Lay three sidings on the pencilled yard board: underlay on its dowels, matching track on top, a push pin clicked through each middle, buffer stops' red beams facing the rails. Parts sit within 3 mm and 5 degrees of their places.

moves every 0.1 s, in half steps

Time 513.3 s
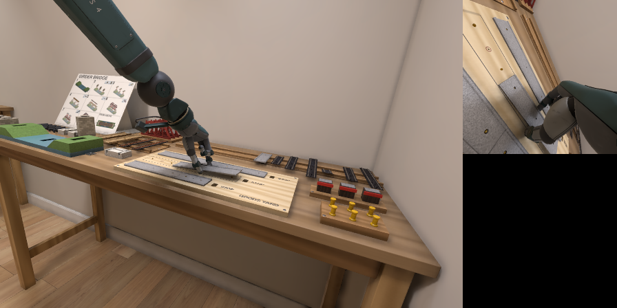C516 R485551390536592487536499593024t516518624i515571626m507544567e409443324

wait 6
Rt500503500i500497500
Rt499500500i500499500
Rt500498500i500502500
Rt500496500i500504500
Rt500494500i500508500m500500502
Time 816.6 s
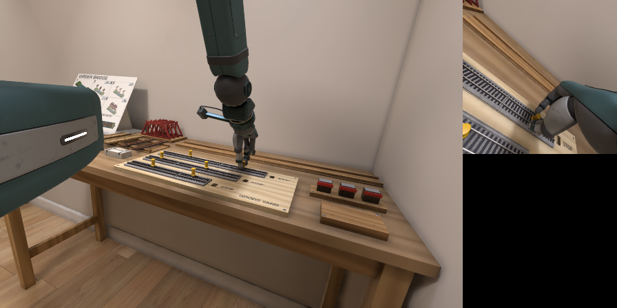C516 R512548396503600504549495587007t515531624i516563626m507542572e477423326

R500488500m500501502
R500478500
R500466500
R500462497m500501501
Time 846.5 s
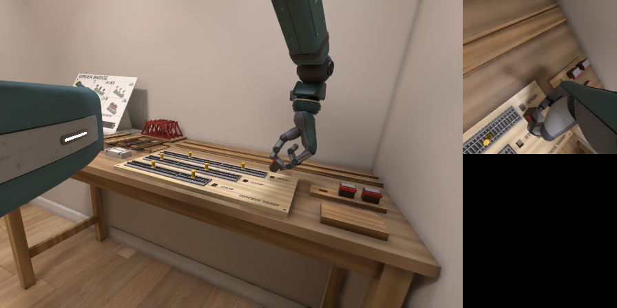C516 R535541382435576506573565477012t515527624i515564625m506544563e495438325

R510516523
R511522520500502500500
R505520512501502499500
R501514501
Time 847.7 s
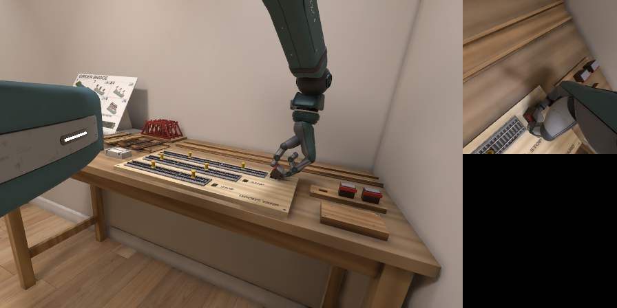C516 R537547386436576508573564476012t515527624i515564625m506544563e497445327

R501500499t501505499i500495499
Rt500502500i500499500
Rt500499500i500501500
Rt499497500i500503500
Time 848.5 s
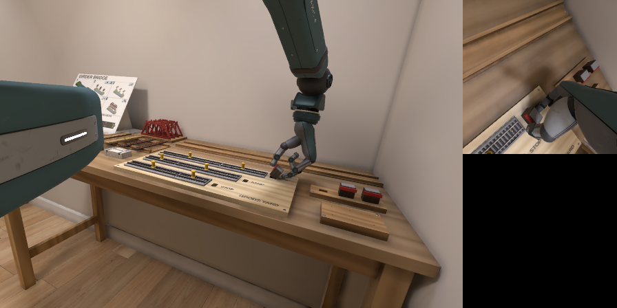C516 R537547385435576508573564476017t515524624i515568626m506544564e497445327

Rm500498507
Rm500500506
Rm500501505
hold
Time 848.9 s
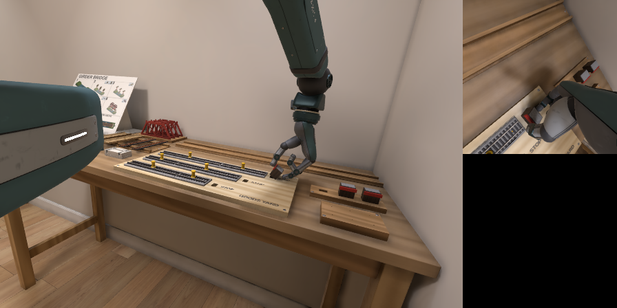C516 R537547385435576508573564476018t515524624i515571626m506543572e497445327

hold
R498492504
R497486508500498500500
R494484508
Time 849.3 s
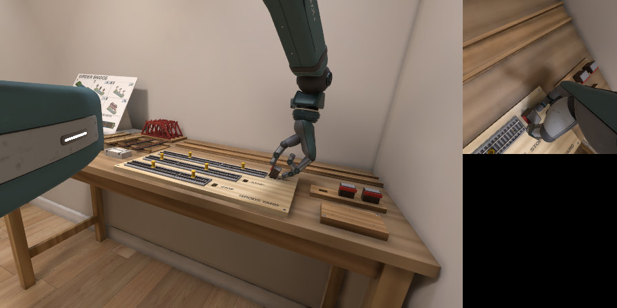C516 R537546386435576507573564476018t515524624i515571626m506544574e497444328

R491488505500498500500
R491492502
R493494504500498500500
R494496503
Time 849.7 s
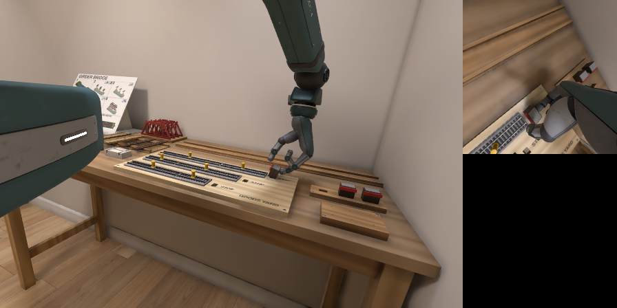C516 R535544387435576506573564477018t515524624i515571626m506544574e496443328

R494496503
R496498501
hold
R501498499
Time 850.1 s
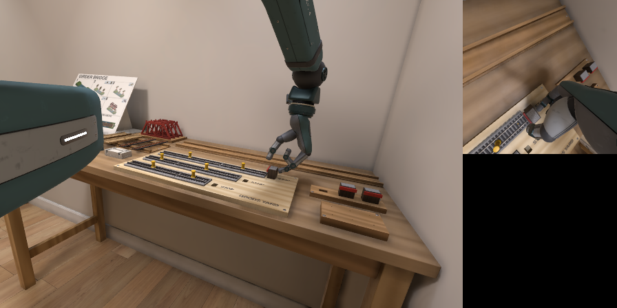C516 R534544388435576506573564477018t515524624i515571626m506544574e495443328

R506496497
hold
hold
hold
hold
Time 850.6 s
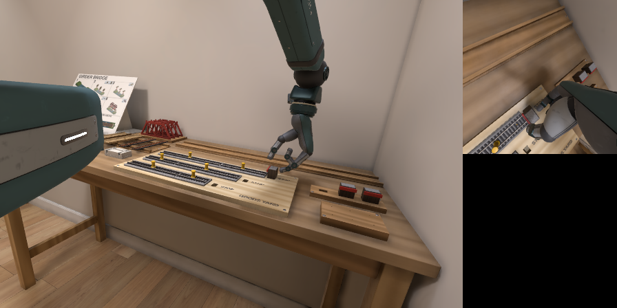C516 R535543387435576506573564477018t515524624i515571626m506544574e495443328

hold
R499486499
R500470500
R503454497501496499500
R509448498504492499500
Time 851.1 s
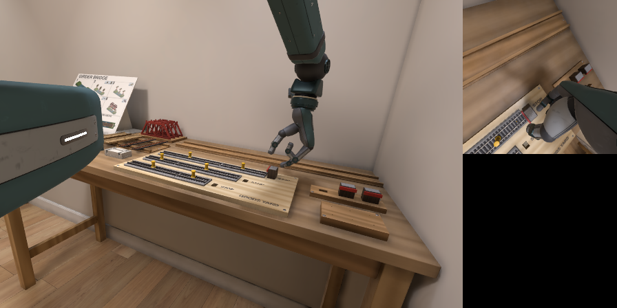C516 R535538387435576506574564478018t515524624i515571626m506544574e495440327

R517462495507482496500
R526482493510472493500t500499501
R532498490512466492500
R532500490513466491500
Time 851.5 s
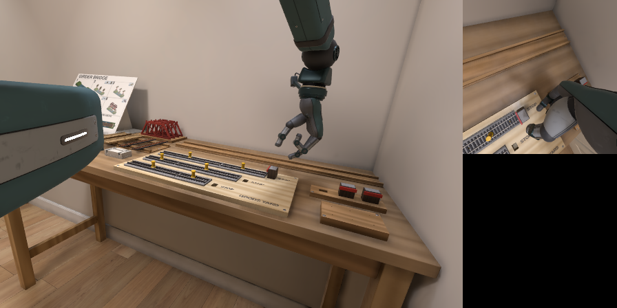C516 R540533386438578500578562496019t515523625i515571626m506544574e495436324

R530502488512466489500
R530502488510466488500
R530502488509466489500
R530502488508466488500
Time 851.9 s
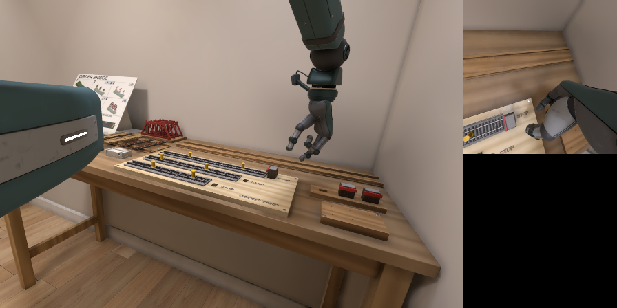C516 R547534383445583492581555520019t515523625i515571626m506544574e496435322

R527502488509466486500
R529502487508466485500
R529500487506466483500
R529502487505468485500i500501500
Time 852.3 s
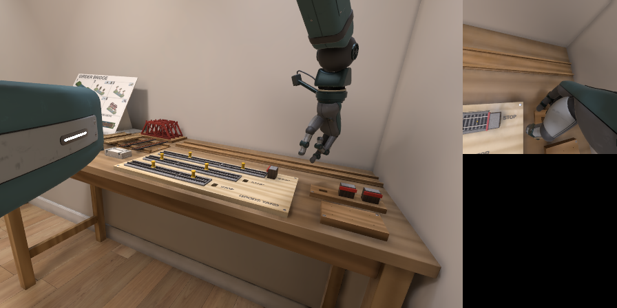C516 R553534380458589484579545542019t515523625i515571626m506544574e497433319

R526502487504468483500
R527502486504468483500
R526502484502468482500
R526502484502468482500
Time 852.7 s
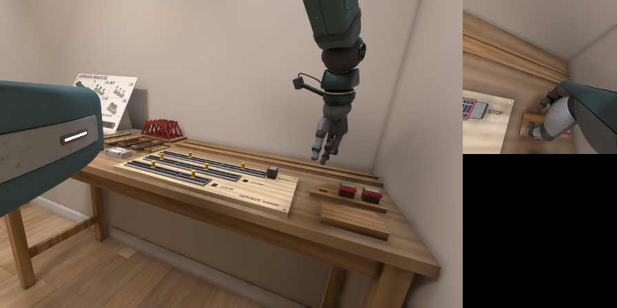C516 R559535377473594478571535561020t515523625i515572626m506544574e498432317

R526502484501468480500
R526502484501468480500t500499500
R526502481499468479500
R526502481499468479500
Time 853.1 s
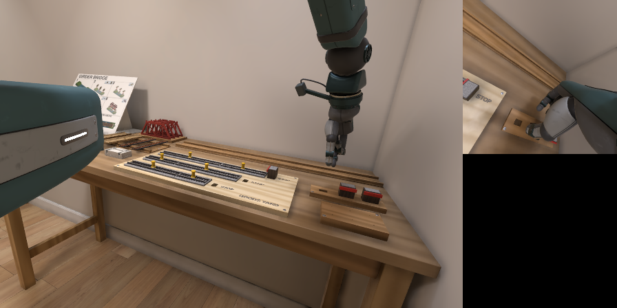C516 R565536374493596474559525576020t515522625i515572626m506544574e498430315

R525502483497470479500
R525502483497470479500
R522502482497474479500
R519504482497476481500
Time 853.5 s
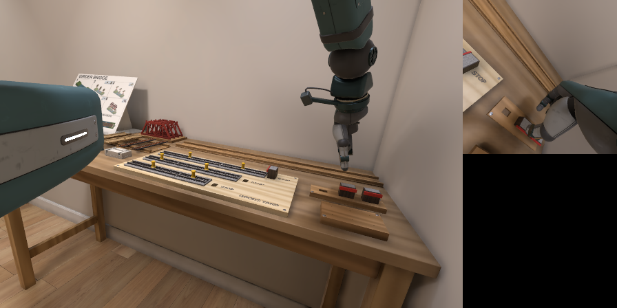C516 R571536370513595473546519587021t515522625i515572626m506544574e499428313

R516502485496482484500
R513502491496488490500
R506500495499494496500
R501500499
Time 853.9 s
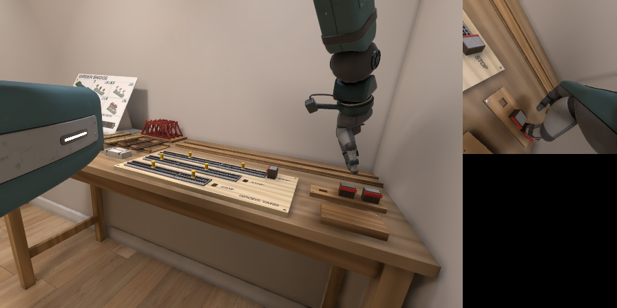C516 R574536368523593472538517591021t515522625i515572626m506544574e499428312

hold
R500500500500500500500
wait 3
R495522494
R492542488
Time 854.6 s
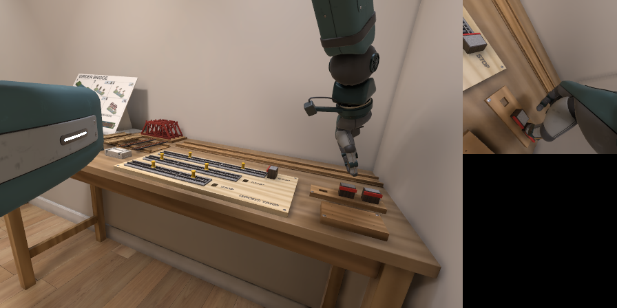C516 R573539367523593472538517591021t515522625i515572626m506544574e499428312

R493548490
R496538496
R499528499
R499520499
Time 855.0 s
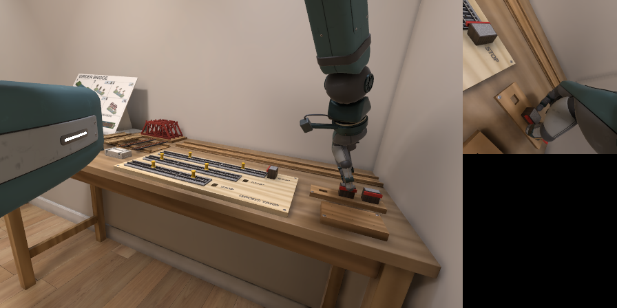C516 R573547366523593472538517591021t515522625i515572626m506544574e501432313

R500512500
R500508500
hold
hold
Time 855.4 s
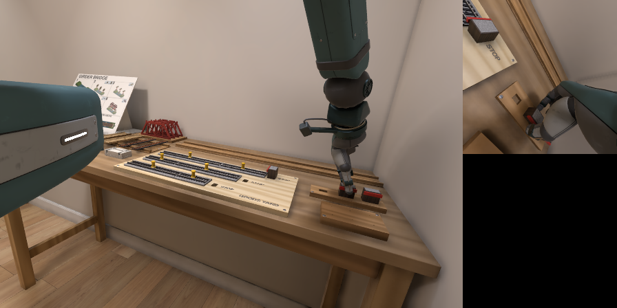C516 R573548367523593472538517591021t515522625i515572626m506544574e502433314

Rt500507500i500494500
hold
Ri500494500
Rt500506500i500493500
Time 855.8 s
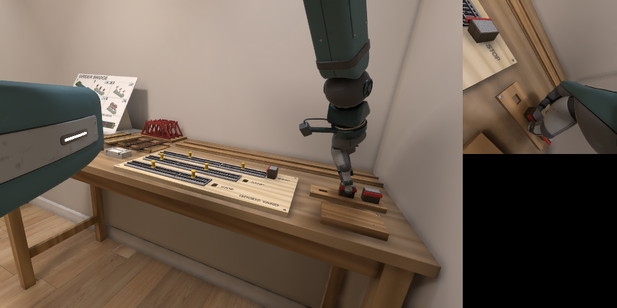C516 R573548367523593472538517591013t515528625i515567626m506544574e502433314

Rt500503499i500496499
Rt500506498i501493498m500500499
Rt501509497i502491497m500500497
Ri501492498
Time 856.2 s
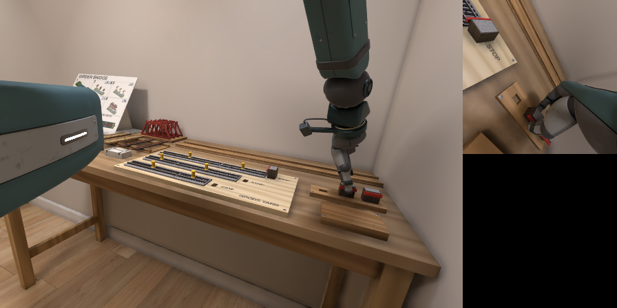C516 R573548367523593472538517591011t515528624i516565626m507544572e502433314

Rt501510498i501491498m500500497
Rm500500497
Rm500500497
hold
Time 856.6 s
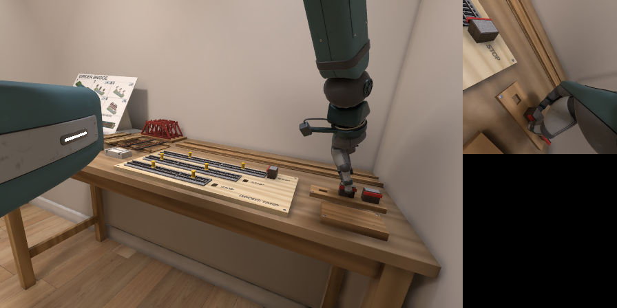C516 R573548367523593472538517591011t515529625i515565626m507544569e502433314

R500496500m500500497
R500490500
R500482500
R500474500m500500497
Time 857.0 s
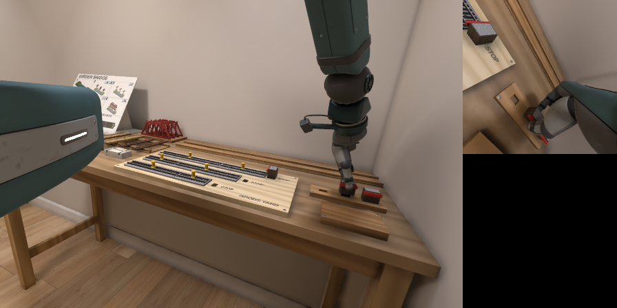C516 R573546367523593472538517591011t515529625i515565626m507544566e501432313

R497460500
R493450501500504503500
R481458506502514511500m500501498
R468474510503522519500
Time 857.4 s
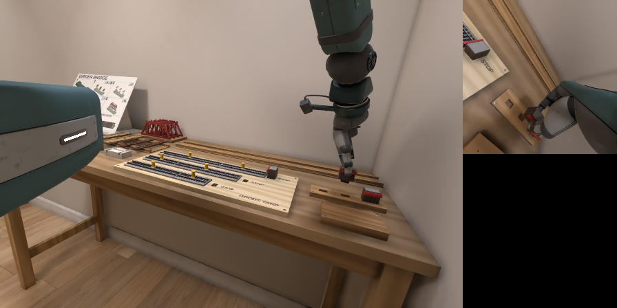C516 R570537367517595473543518589011t515529625i515565626m507545563e498427312

R463488513505528523500
R459496511503530524500
R459498511502530523500
R459500511502530523500
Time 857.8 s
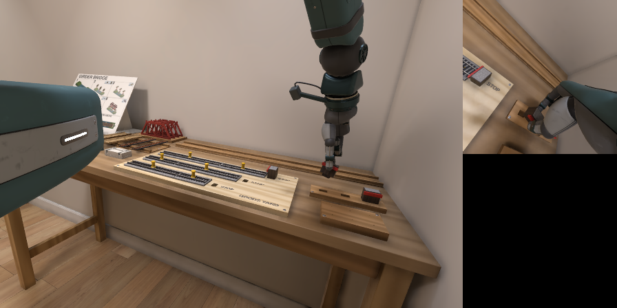C516 R561536370495596474557524579011t515529625i515565626m507545563e496425313

R460500510501530521500
R460498510499530523500
R460498510498530521500
R459500508498532518500
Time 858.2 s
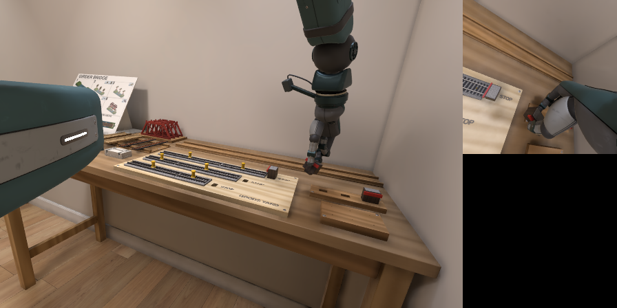C516 R552536372475594476568534564011t515529625i515565626m507545562e495425314

R459500505498532518500
R459500505495532518500
R459500505495532518500
R459500503494532517500
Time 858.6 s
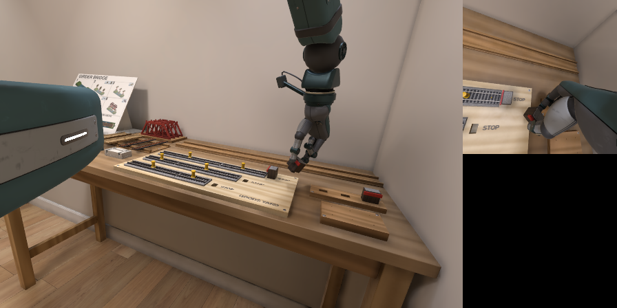C516 R542536373459589481576545546011t515529625i515565626m507545562e493425316

R457498501492532515500
R457500501492534515500
R457502501491534514500
R459502500491532514500
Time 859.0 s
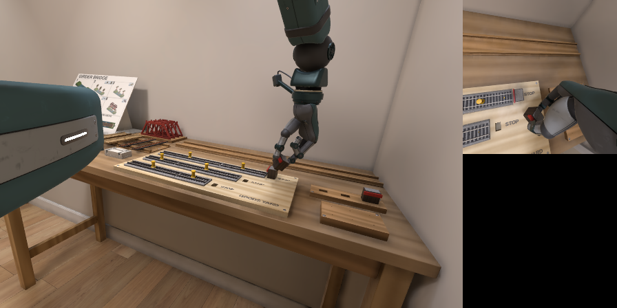C516 R533536374446583488580555525011t515529625i515565626m507545562e491424317

R459500497490532512500
R459500497487534512500
R458500498487534512500
R459500497487532509500
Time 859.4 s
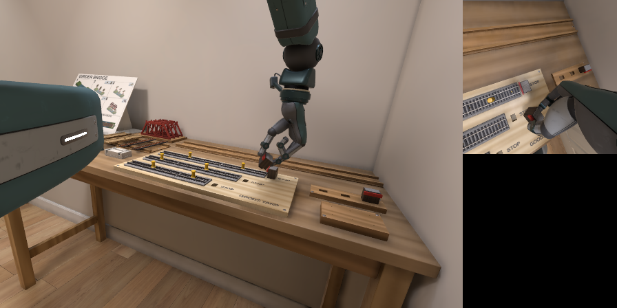C516 R524536373437578495578563500011t515529625i515565626m507545562e488424319

R458498495486532508500
R459500494486532508500
R469510496488524505500
R480522496493516504500
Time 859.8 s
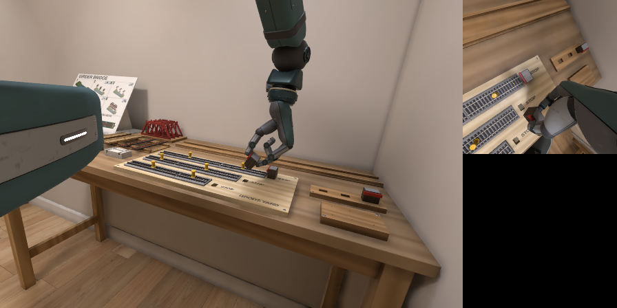C516 R517537373434575501573565480011t515529625i515565626m507545562e486423320

R490526498494508503500
R496524498
R500514500500500500500
hold
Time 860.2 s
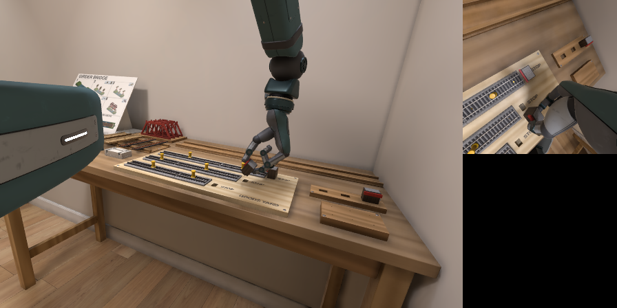C516 R516541373433574501572565477011t515529625i515565626m507545562e487426322

R501500499
hold
R500500500
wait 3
R504508510
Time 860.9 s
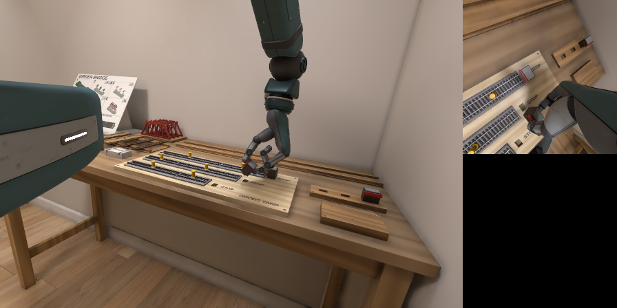C516 R516541373433574502572565477011t515529625i515565626m507545562e487426322

R506514521
R506520521501502499500
R505518512
R501514501
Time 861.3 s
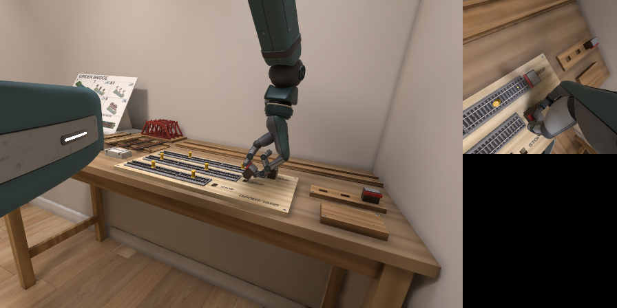C516 R517545376434575502572565477011t515529625i515565626m507545562e488429324

R500510500
R500510500
R500508500
R500506497
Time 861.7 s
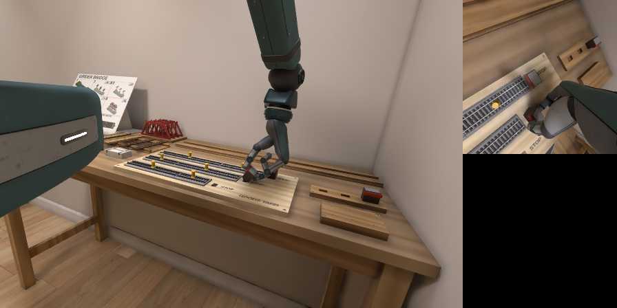C516 R517547376434575503572565477011t515529625i515565626m507545562e488431325

hold
R502502496
R504500496t500508498
hold
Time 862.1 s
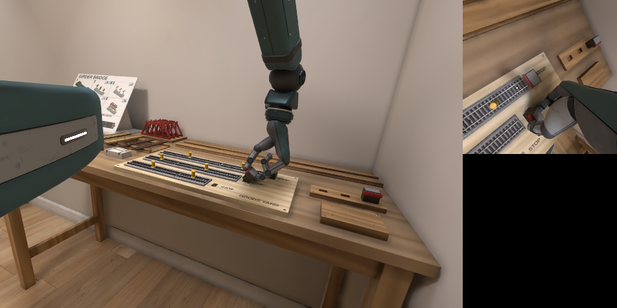C516 R517547376434575503572565477011t515529625i515565626m507545562e489431325

Rt500506498i501493498
Rt500502500i500498500
Rt500499500i500501500
Rt500497500i500504500
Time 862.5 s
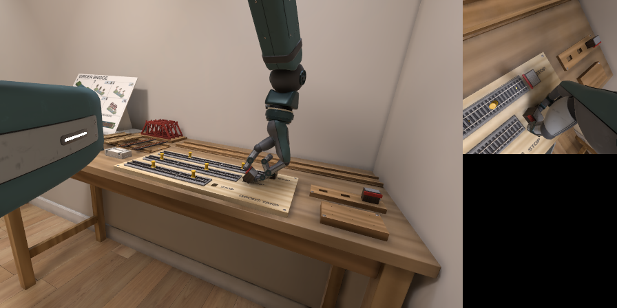C516 R518547376434575503572565477013t515527625i515566626m507545562e489431325

Rt500496500i500505500
Rt500495500i500505500m500499505
Rt500497500i500503500m500498507
Rm500499508
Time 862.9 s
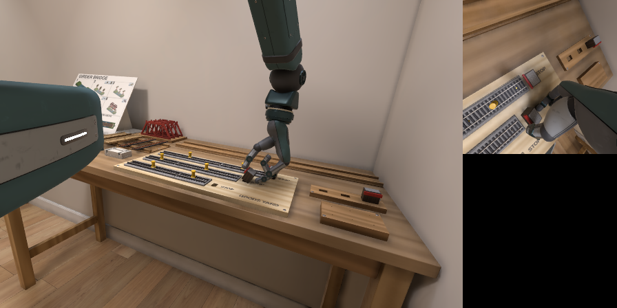C516 R518547376434575503572565477019t515523625i515571626m507544568e489431325

Ri500499500m499500506
Rm499500505
Rm500500502
Rm500500502
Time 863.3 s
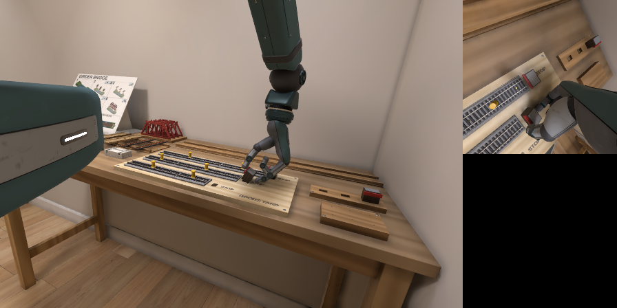C516 R518547376434575503572565477019t515523625i515570626m506543573e489431325

hold
hold
R498492504500498500500
R495486507
R493486507500498500500
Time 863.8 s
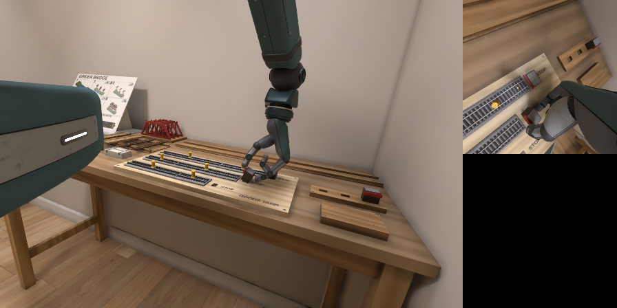C516 R517546376434575502572565477019t515523625i515570626m506543574e488430325

R491490505
R493492504500498500500
R494492503
R494494503500498500500
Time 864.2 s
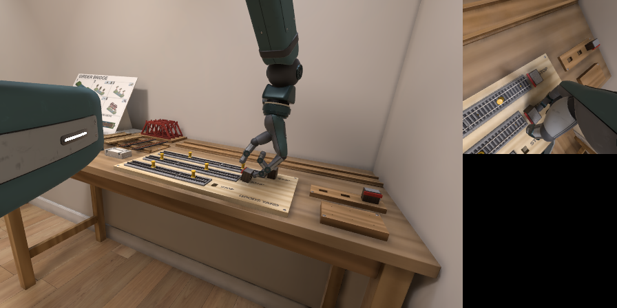C516 R516544377434575501573565478019t515523625i515570626m506543574e487429325

R494496503
R496500501
hold
R501498499
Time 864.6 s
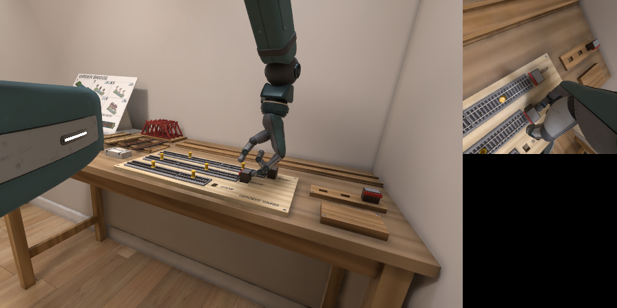C516 R515544378434575501573565478019t515523625i515570626m506543574e487429325

R506496497
hold
hold
hold
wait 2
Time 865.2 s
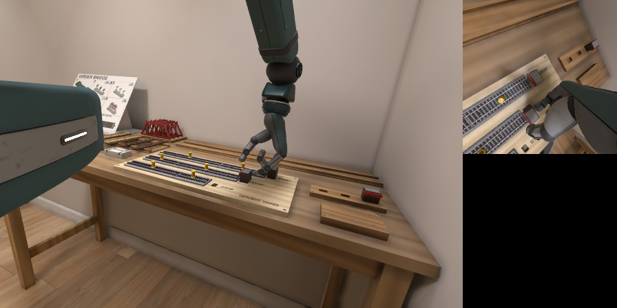C516 R515543377433575501573565478019t515523625i515570626m506543574e487429325

R500486500
R500470500
R504454499501498499500
R511448500504492499500
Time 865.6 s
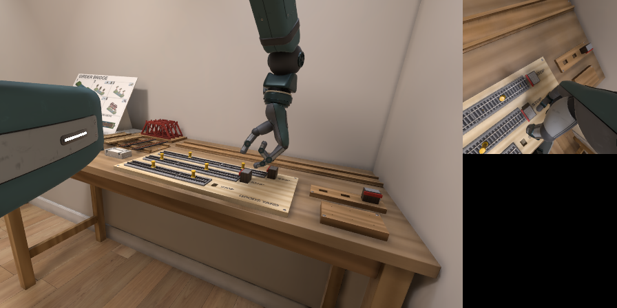C516 R516536377434575501573565480019t515523625i515570626m506543574e486426323

R528462501509482498500
R544482503512472495500
R554498502514468492500
R554502502516466491500
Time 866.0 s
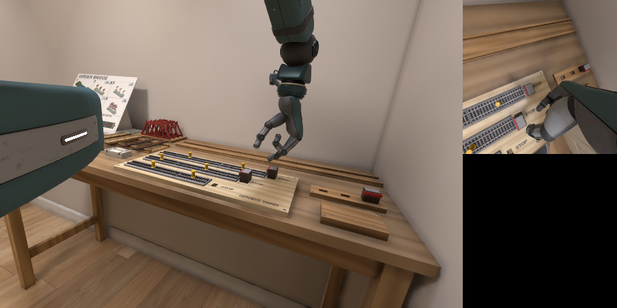C516 R525533378437578495578563500019t515523625i515570626m506543574e487425320

R551502499515466489500
R551500499512466489500i500500499
R552502498510466488500
R554502497512466486500
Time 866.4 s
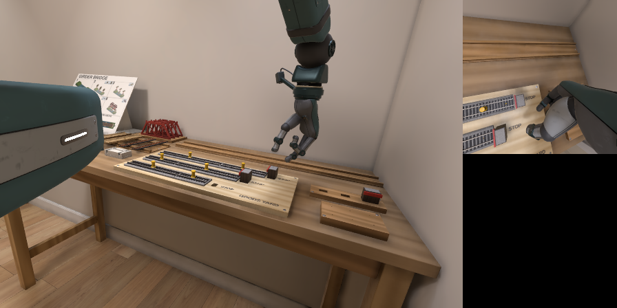C516 R536534377446583487579555525019t515523625i515570625m506544574e491426319

R553502495511466485500i500501500
R551502494508466485500
R550502492508468485500
R550500492508468482500
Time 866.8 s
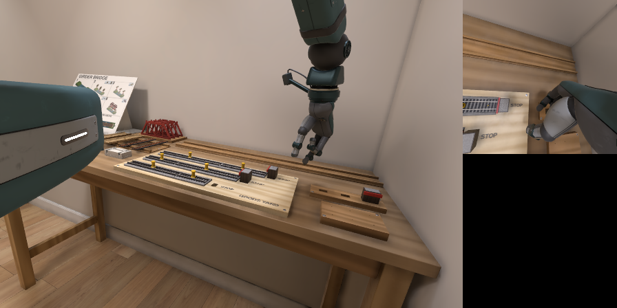C516 R547534376459589481576545547019t515523625i515571625m506544574e494428317

R551500491506468480500
R551502488505468482500
R553502487502468482500
R552502485502468479500
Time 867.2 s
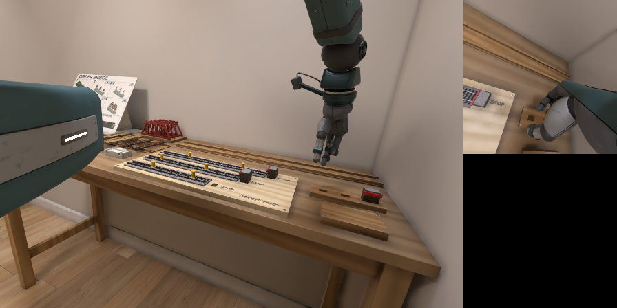C516 R559535373477594476568533565019t515523625i515571625m506544574e497429315

R552502485502468479500
R550502484499468479500t501499500
R550502481498470477500
R550502481498470477500t500499500
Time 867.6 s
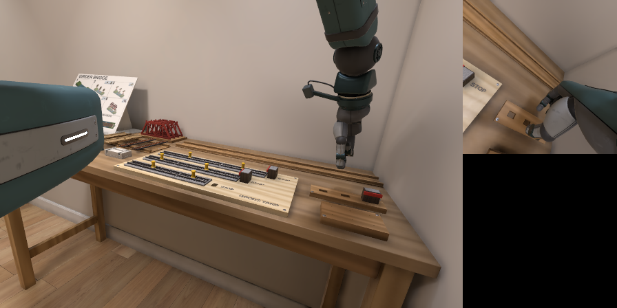C516 R570535370498596473556524579020t515522625i515571625m506544574e500430313

R550502478497470476500
R549504479497472476500
R546504479495474477500
R540504479495478480500i500501500
